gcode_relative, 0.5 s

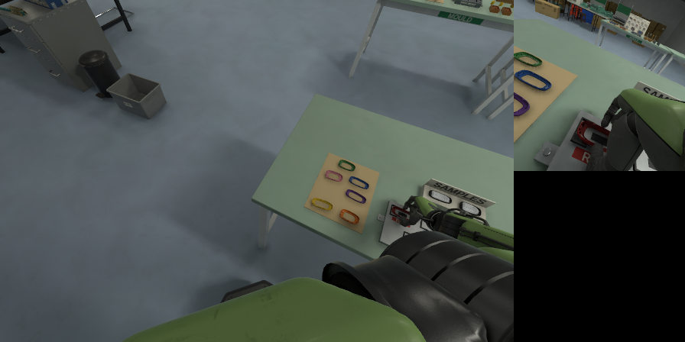R 249 -591 12, 14 14 -98, 68 -73 -1, 17, tips 17 25 107, 17 70 107, 6 45 65, -10 42 57. Base. Camera 117 -21 749, 52 -16 -84, -29 -96 0

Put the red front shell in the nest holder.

G91 G1 X0.0 Y0.0 Z0.0 A0.0 B0.0 C0.0 S23.7
M100 (thumb) -0.7 -8.8 1.3
M100 (index) -1.0 8.2 1.2
